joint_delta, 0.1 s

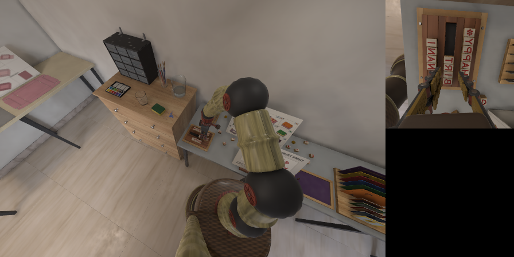R joints -19 16 44 92 1 27 -59, 512 165 79, 0 0 -100, 98 -22 0, 38. Torso joints 285. Base. Camera 44 203 960, 50 6 -86, 12 -99 0

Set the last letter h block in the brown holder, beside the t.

R560470510534498487332499 B500500500
